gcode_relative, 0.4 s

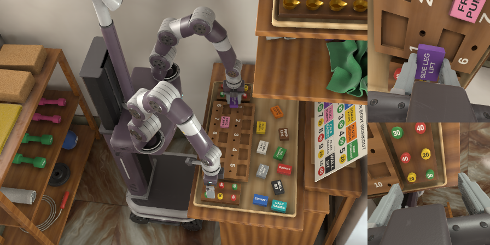R 343 -329 922, -1 0 -100, 0 -100 0, 94. L 377 152 849, 0 0 -100, -100 -9 0, 39. Base. Camera 514 -1093 2443, -18 56 -81, 98 17 -10

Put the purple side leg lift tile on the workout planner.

T1 G91 G1 X-0.2 Y-0.3 Z-0.1
T2 G91 G1 X-22.8 Y-19.6 Z-13.1 A0.1 B-0.1 C-4.2 S28.9
